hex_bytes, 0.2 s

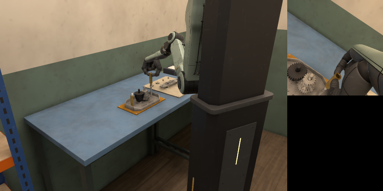R 32 455 1308, -11 99 -7, -80 -4 60, 4, tips 22 40 128, 24 71 131, 8 54 76, -13 52 68. Base. Camera 593, -1 40 91, 100 2 0

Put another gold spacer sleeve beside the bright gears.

7FC7FF82B800800800FFF8008008007FF7F27F0800800800800800800800800800
